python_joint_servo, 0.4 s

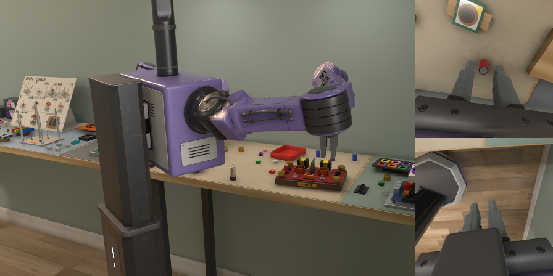R joints 130 77 58 128 -44 -110 48, 390 -291 183, 0 0 -100, 59 -81 0, 16. L joints 101 69 61 81 -58 -86 63, 517 481 42, 0 0 -100, -48 88 0, 31. Torso joints 723. Base. Camera -509 -1185 600, 48 83 -28, 86 -51 -5
right.servo_j([2.271, 1.347, 1.006, 2.240, -0.762, -1.920, 0.841])
right.gripper.move(0.016)
left.servo_j([1.766, 1.208, 1.062, 1.416, -1.008, -1.498, 1.101])
left.gripper.move(0.031)
torso.move(0.723)
base.move(0.000, 0.000, 0.000)

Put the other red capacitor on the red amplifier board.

left.servo_j([1.730, 1.185, 1.043, 1.392, -1.029, -1.432, 1.074])
